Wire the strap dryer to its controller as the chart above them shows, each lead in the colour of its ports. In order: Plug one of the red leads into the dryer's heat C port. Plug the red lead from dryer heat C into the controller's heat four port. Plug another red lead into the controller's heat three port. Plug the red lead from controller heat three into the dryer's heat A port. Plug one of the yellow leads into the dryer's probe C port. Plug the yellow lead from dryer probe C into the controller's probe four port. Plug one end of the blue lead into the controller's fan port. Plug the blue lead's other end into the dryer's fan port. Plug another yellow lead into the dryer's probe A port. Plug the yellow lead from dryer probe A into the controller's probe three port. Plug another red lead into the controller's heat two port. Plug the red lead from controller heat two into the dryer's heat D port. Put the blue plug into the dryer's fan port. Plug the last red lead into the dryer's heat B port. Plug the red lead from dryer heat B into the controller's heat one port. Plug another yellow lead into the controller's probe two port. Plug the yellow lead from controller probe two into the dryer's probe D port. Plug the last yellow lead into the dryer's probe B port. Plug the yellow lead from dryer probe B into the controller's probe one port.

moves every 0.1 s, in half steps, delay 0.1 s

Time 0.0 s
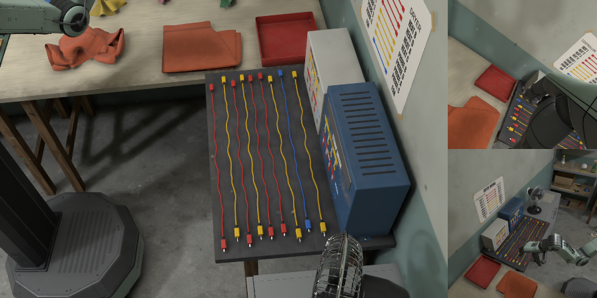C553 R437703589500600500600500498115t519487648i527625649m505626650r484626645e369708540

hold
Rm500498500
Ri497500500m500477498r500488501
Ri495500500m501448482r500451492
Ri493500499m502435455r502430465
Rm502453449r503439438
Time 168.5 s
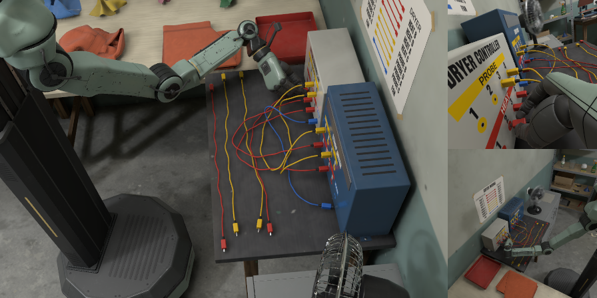C553 R544789533580560492488502401000t516545647i524571650m508554576r486552567e433758514

hold
R514504504
hold
hold
R514504508
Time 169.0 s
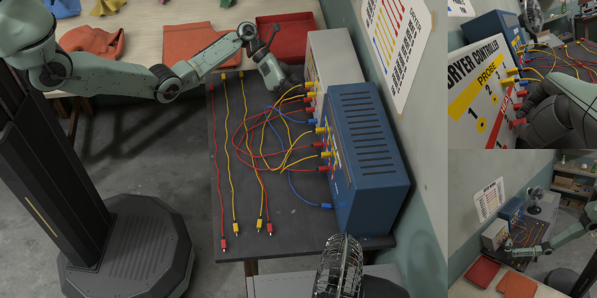C553 R544789533580559492488502401000t515546647i524571650m508554576r486552567e433757515

R515504514501500498500t507523491i503472488
R516506512
R515506509t507522492i504473489
R514504508500496500500
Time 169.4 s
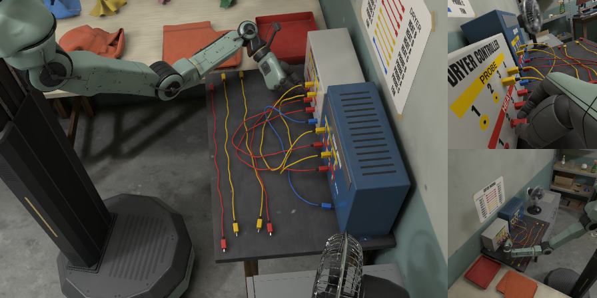C553 R545789534580559491487502401000t515546647i521572650m508554576r487552567e434756516

hold
Rt506521492i505473490
hold
R511506504t506523491i505471488
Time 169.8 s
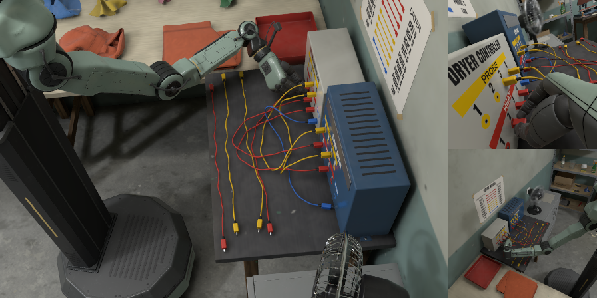C553 R546789534581559491488502401000t517546647i524572651m508554576r487552567e435756516

R512504503t505525490i502469486
R513504501
hold
R514506504
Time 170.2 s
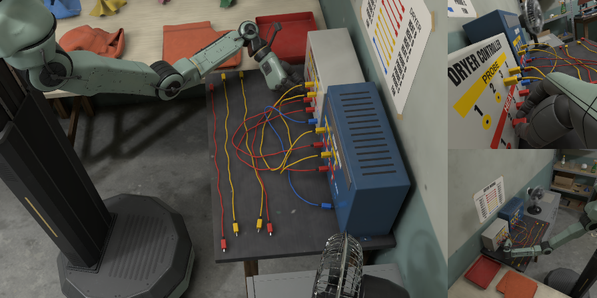C553 R546789534581559491488502401000t516546647i524571651m508554576r487552567e435755516

hold
hold
R512504500
R508504498t505517493i501476490m500499503r500498503
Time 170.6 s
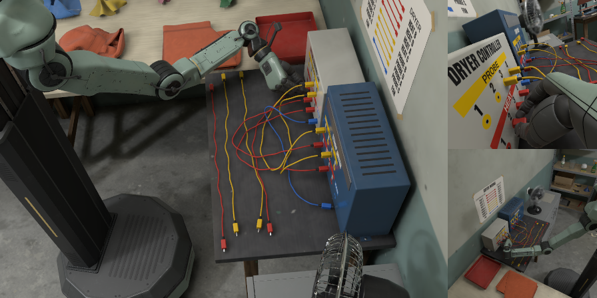C553 R546789534581559491488502401000t516546647i525571651m508554576r487552567e435756516

R508504495t504502499i499491496m500498509r500498506
R506504494t503492501i498503499m499500509r500497510
R502504497t504492501i498506500m500498507r500499507
R499500497t504493501i498507501m500498505r500499506
